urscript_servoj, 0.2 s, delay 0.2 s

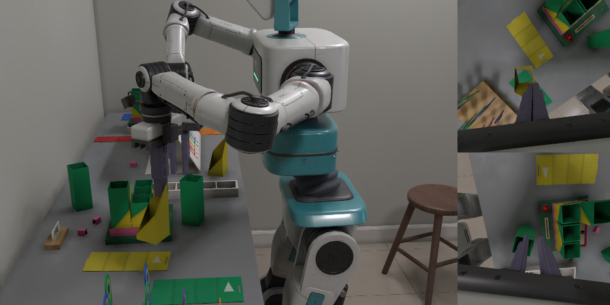R joints 112 6 -112 104 -72 67 15, 359 26 172, 1 0 -100, 97 -25 1, 20. L joints 92 63 -83 119 -85 97 25, 391 272 219, 0 0 -100, -52 -85 0, 0. Torso joints 386. Base. Camera 294 1431 719, -5 -94 -34, -100 6 -2
servoj([1.9580, 0.0966, -1.9461, 1.8159, -1.2606, 1.1774, 0.2617]) # right
rq_move(215) # right
servoj([1.5989, 1.0991, -1.4420, 2.0717, -1.4860, 1.6956, 0.4299]) # left
rq_move(255) # left
set_torso([0.386])
set_base([0.000, 0.000, 0.0000])

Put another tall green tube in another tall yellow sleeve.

servoj([2.0196, 0.1332, -1.9645, 2.0317, -1.2773, 1.1021, 0.5187]) # right
servoj([1.6774, 0.7181, -1.3971, 1.8330, -1.4260, 1.7826, 0.2074]) # left
set_base([0.000, 0.000, -0.0001])
